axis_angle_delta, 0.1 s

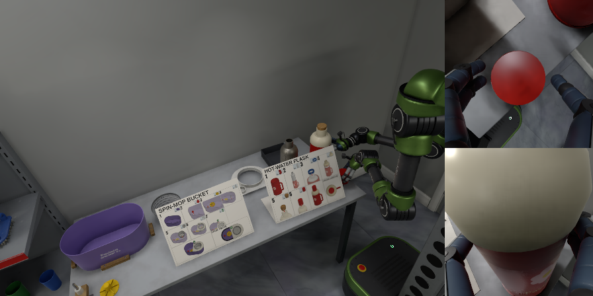R 617 67 152, 73 64 -24, 66 -75 1, 108, tips 0 -62 146, 12 63 147, -12 63 147. L 436 59 56, 34 24 -91, 58 -81 0, 88, tips 0 53 145, 12 -52 147, -12 -52 146. Base. Camera -336 1094 1205, 74 -31 -60, -47 -87 -14

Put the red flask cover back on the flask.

right position: 0.0 0.0 0.0; gripper: 9.3; thumb: 0.0 4.0 0.0; index: 0.0 -2.9 0.2; middle: 0.0 -3.3 0.1
left position: 0.0 0.0 0.0; gripper: 6.7; thumb: 0.0 -1.3 0.0; index: 0.0 1.2 0.0; middle: 0.0 1.2 0.0
base: 0.0 0.0 0.0
